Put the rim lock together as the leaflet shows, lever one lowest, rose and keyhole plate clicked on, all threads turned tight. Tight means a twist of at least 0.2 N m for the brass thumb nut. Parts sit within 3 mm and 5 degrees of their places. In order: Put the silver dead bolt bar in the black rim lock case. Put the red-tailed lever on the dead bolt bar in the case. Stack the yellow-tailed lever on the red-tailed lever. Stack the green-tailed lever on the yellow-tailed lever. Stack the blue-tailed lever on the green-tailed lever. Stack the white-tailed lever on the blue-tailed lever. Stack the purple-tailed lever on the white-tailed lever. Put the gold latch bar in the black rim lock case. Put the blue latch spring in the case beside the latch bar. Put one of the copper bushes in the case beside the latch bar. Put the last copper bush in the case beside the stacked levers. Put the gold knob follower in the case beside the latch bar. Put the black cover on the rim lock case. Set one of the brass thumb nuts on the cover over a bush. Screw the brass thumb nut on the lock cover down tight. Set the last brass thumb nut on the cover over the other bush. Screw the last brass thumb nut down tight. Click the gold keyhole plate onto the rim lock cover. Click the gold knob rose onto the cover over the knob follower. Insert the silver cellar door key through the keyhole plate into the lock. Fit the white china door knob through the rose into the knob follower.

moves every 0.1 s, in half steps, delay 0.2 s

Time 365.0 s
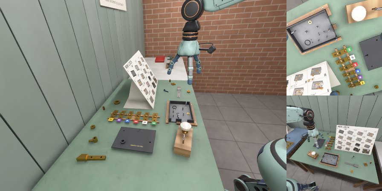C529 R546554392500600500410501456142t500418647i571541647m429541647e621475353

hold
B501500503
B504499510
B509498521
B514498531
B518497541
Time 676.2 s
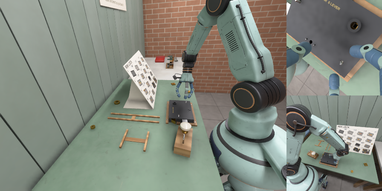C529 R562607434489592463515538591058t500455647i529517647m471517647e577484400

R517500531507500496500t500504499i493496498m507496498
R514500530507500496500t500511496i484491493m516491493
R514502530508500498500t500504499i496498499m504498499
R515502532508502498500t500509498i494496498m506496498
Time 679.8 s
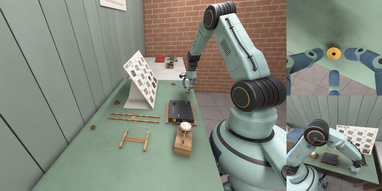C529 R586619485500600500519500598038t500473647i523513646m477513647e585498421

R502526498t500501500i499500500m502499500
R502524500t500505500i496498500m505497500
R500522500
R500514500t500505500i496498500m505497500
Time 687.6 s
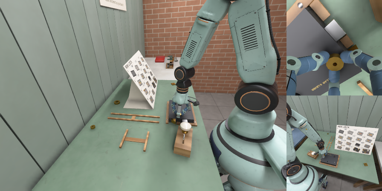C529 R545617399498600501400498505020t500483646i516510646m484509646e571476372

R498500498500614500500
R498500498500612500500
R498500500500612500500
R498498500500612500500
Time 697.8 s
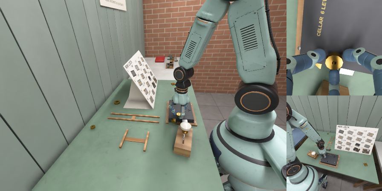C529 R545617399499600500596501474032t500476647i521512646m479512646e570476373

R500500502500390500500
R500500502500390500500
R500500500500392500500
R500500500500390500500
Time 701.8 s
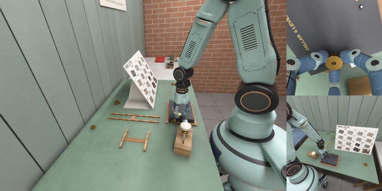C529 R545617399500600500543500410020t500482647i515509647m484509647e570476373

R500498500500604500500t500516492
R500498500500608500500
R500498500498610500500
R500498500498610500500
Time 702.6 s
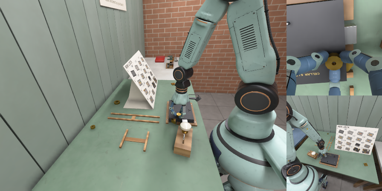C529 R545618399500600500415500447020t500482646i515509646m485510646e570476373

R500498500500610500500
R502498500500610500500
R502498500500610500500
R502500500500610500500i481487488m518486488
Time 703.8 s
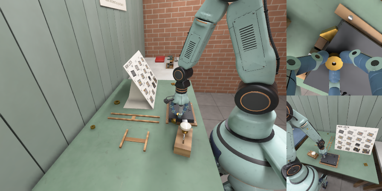C529 R545618400500600500533500594020t500482646i515509646m485509646e570476373

R500500498500610500500
R500498498500610500500
R500498498500608500500
R500500500500610500500m517485488
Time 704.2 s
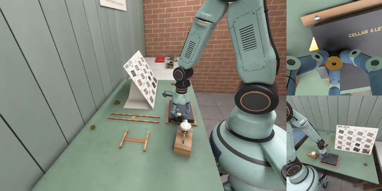C529 R545618399500600500587500549020t500482646i515509646m485509646e570476373

R500500500500610500500
R500498500500602500500t500513494i485490491m513489492
R498500500500564500500t500505499i495496498m505497498
Rt500499500i501501500m500501500
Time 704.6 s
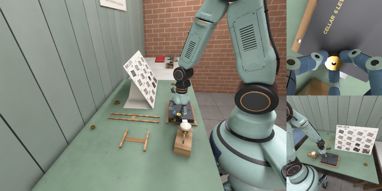C529 R545618399500600500595500470020t500482646i515509646m484509646e570476373

Rt500497500i503501500m498502500
R500500500t500495500i504502500m496502500
Rt500495500i505503500m495502500
Rt500497500
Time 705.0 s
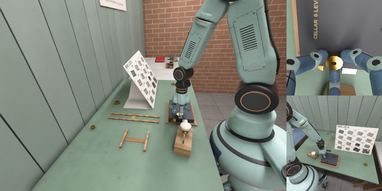C529 R545618399500600500583500444024t500480647i517510647m483511647e570476373

Ri502501500m498500500
R500500500500492500500
R500500500500454500500
R500500500500414500500
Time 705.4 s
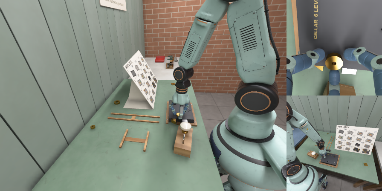C529 R545618399500600500583500444034t500475647i522512647m479512647e570476373

R500500500500394500500i499500500
R500500500500390500500
R500500500500392500500
R500500500500392500500
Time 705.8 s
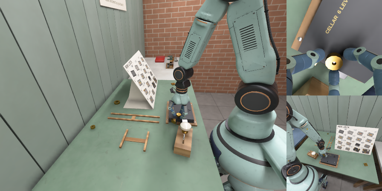C529 R545618399500600500600500495034t500475647i522512647m478512647e570476373

R500500500500390500500
R500500500500392500500
R500500500500390500500
R500500500500392500500
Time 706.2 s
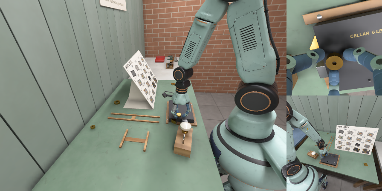C529 R545618399500600500572500569033t500475647i521512647m478512647e570476373

R500500500500392500500
R500500500500390500500
R500500500500392500500
R500500500500390500500
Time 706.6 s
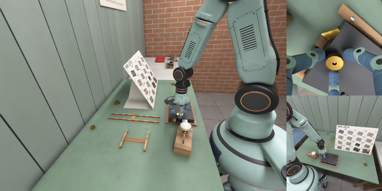C529 R545618399501600500498500600033t500475647i521512647m478512647e570476373

R500500500500392500500
R500500500500390500500
R500500500500392500500
R500500500500390500500
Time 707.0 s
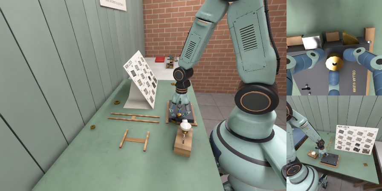C529 R545618399500600500419500559033t500475647i521512647m478512647e570476373

R500500500500392500500
R500500500500390500500
R500500500500390500500
R500500500500388500500
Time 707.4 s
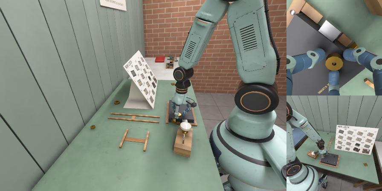C529 R545618399500600500400500491033t500475647i521512647m478512647e570476373

R500500500502390500500
R500500500502390500500
R500500500500390500500
R500500500500392500500
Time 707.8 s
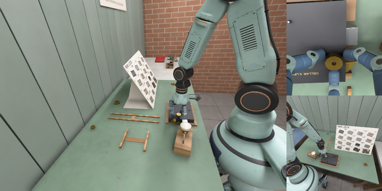C529 R545618399500600500448500415033t500475647i521512647m478512647e570476373

R500500500500392500500
R500500500500396500500
R500500500500436500500
hold
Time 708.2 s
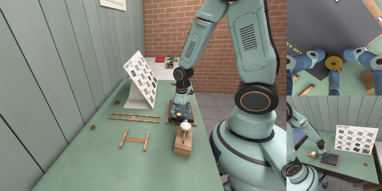C529 R545618399500600500517500401033t500475647i521512647m478512647e570476373

hold
hold
Rt500506500i495497500m505498500
hold
Rt500506500i495497500m505498500
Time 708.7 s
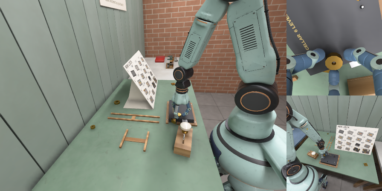C529 R545618399500600500544500410033t500476647i521512647m478512647e570476373

Rt500501500i495497500m505497500
Ri499499499m505497500
Rt500505498i495497497m504498498
Rt500511495i488493493m510494494
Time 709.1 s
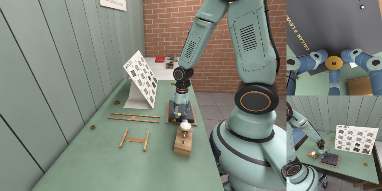C529 R545618399500600500544500410023t500480648i517510648m484510647e570476373

Rt500515493i483490491m514492491
R500500500500524500500t500514494
R500498500502568500500
R500498500502598500500m513491493
R500498500500608500500i483490491m514490492
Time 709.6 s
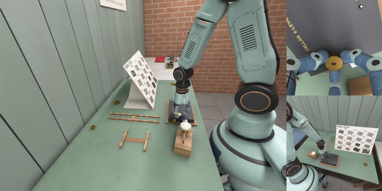C529 R545618399500600500537500407020t500482647i516509647m485510646e570476373

R500498500500610500500t500515493i481489489m516489490
R500498500500610500500t500517492i480488488m518488489
R500498500500610500500i479487487m518487488
R502498500500610500500
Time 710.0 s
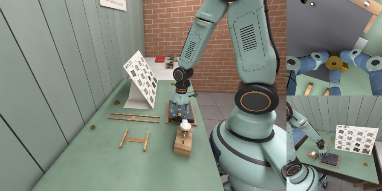C529 R545618399500600501453501412020t500482647i516509647m485510646e570476373

R502498500500608500500
R500498500498610500500
R500498500498612500500
R502498500500612500500
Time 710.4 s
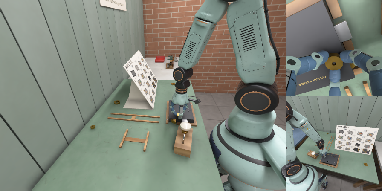C529 R545618399501600500403501475020t500482647i516509647m485510646e570476373

R502498500500610500500
R502498500500608500500
R502498500500610500500
R500498500500608500500
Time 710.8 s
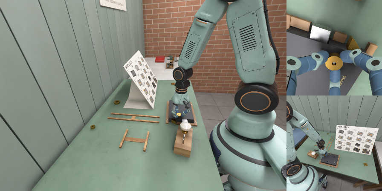C529 R545618399501600500411501546020t500482647i516509647m485510646e570476373

R500498500500610500500
R502498500500610500500
R502500500500610500500m518486488
R500500498500610500500
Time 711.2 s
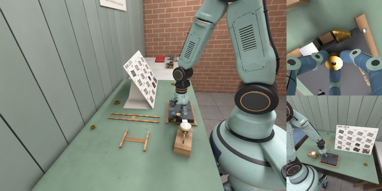C529 R545618400500600499483501599020t500482647i516509647m486510646e570476373

R500498498500610500500
R500498500500610500500
R500500500500610500500
R500500500500610500500
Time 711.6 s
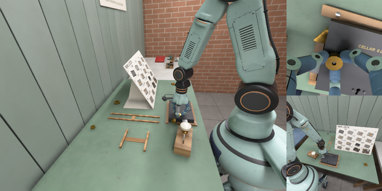C529 R545618400500600499553501585020t500482647i516509647m486510646e570476373

R500498500500610500500
R500498500500610500500i479488488m517485489
R500500500500610500500
R500500500500612500500
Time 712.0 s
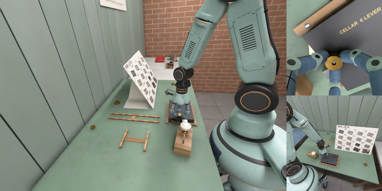C529 R545618399499600500598501519020t500482647i516509647m486510646e570476373

R500498500500584500500t500509496i489493495m510493495
R500500500500540500500t500501500i501500500m501500500
R500500500t500498500i502501500m499501500
Rt500496500i504502500m497502500
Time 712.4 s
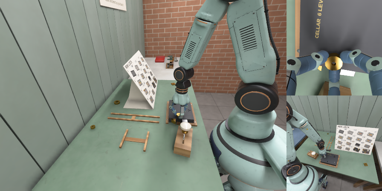C529 R545618399499600500583501444021t500482647i515510647m484509647e570476373

Rt500495499i505502499m495502499
Rm495502499
Ri502501500m497501500
hold
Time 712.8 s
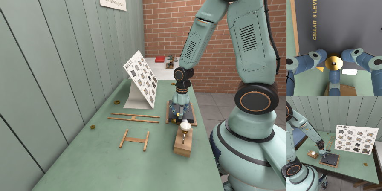C529 R545618400499600500582501443028t500477647i519511647m482511647e570476373

R500500500500476500500
R500500500500432500500
R500500500500402500500
R500500500500392500500
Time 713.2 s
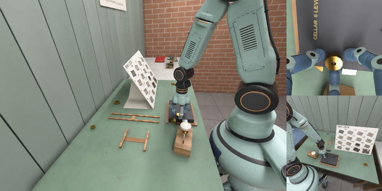C529 R545618400499600500586501448033t500475646i521512647m479513647e570476373

R500500500500390500500
R500500500500390500500
R500500500500390500500
R500500500500392500500
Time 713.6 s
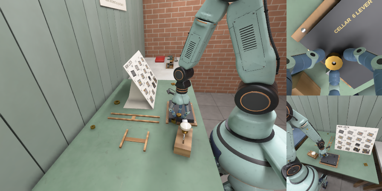C529 R545618399499600500597501523033t500475646i521512647m479513647e570476373

R498500500500392500500
R498500500500390500500
R500500500500390502500
R500500500500392502500
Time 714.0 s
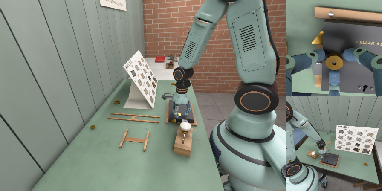C529 R545618399500600499540501592033t500475646i521512647m479513647e569476373

R500500500500390500500
R500500500500390500500
R500500500500392500500
R500500500500390500500
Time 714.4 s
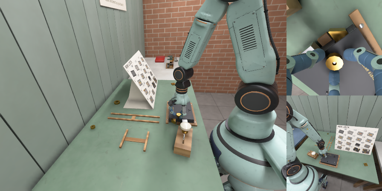C529 R545618399500600499469501595033t500475646i521512647m479512647e570476373

R500500500500392500500
R500500500502390500500
R500500500502388500500
R500500500500390500500
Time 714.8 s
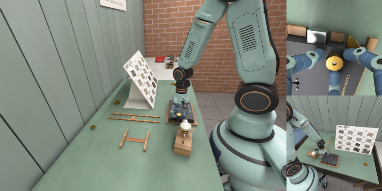C529 R545618399500600499410501543033t500475646i521512647m479512647e569476373

R500500500500392500500
R500500500500392500500
R500500500500390500500
R500500500500392500500
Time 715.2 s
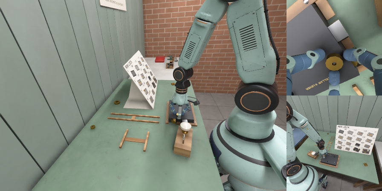C529 R545618399500600500407500463033t500475646i521512647m479512647e570476373

R500500500500390500500
R500500500502392500500
R500500500502392500500
R500500500500390500500
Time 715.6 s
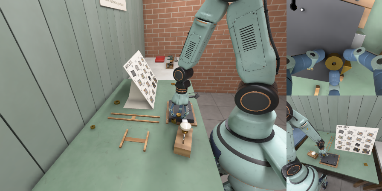C529 R545618399500600500474500403033t500475646i521512647m479512647e570476373

R500500500500416500500
R500500500500458500500
hold
hold
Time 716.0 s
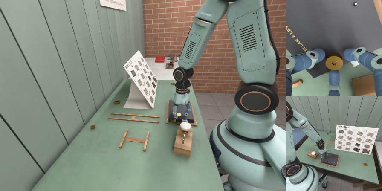C529 R545618399500600501538501407033t500475646i521512647m479512647e570476373

Rt500504500i496497500m504498500
hold
Rt500504500i496497500m504497500
Rt500504500i495498500m504497500
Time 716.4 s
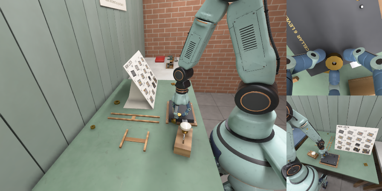C529 R545618399500600500542500409029t500477646i520511647m480512647e570476373

Rt500502500i495498500m504497500
Rt500501500i499500500m501500500
Rt500506497i492495496m508496496
Rt500513494i484491491m516491491
R500500500500508500500t500517492i479488487m520488487
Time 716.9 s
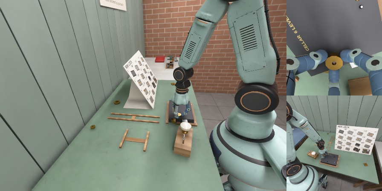C529 R545618399500600500542500409022t500480647i517509647m484509647e570476373

R502498500500544500500
R502498500498586500500
R500498500498604500500i480491488
R500498500500606500500
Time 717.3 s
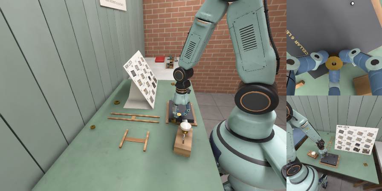C529 R545618399500600500510500400020t500482646i516507646m485509646e570476373

R500498500500610500500
R502498500500610500500
R502498500500610500500
R500498500500608500500
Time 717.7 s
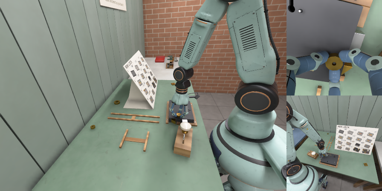C529 R545618399500600500435500424020t500482646i516508646m485510646e570476373

R500498500500608500500
R500498500498608500500
R500498500498608500500
R500498500500610500500
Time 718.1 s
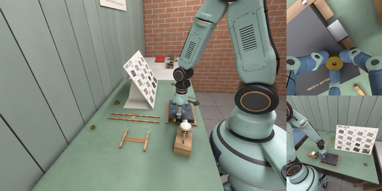C529 R545618399500600500400500495020t500482646i516508646m485510646e570476373

R500498500500610500500t500514493i479492488m518486488
R502498500500610500500
R502498500500610500500
R502498500500608500500
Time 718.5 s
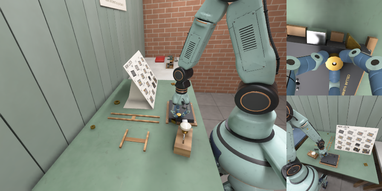C529 R545618399500600500428500570020t500482646i516508646m485509646e569476373

R502498500500610500500
R502498500500602500500t500511495i483494492m513489492
R502498500500564500500t500503499i493500498m503495498
R500498500500524500500t500498500i499503500m497498500
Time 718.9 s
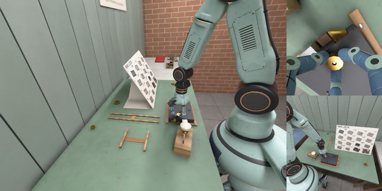C529 R545618399500600500490500600020t500483646i518504646m487512646e569476373

Rt500496500i501505500m495499500
Rt500495500i502505500m494500500
R502500500i501505500m495499500
Rt500499500
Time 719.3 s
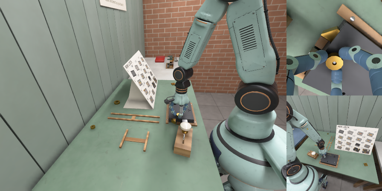C529 R545618399500600500509500600026t500479646i520506647m484514646e570476373

Rt500499500i501503500m498499500
R500500500500496500500i501502500m498500500
R500500500500470500500i500502500
R500500500500442500500m499500500
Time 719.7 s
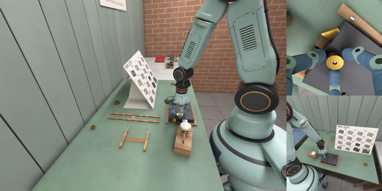C529 R545618399500600500508500600031t500476646i521511647m480513646e570476373

R500500500500430500500i500501500
R500500500500432500500
R500500500500458500500
R500500500500486500500
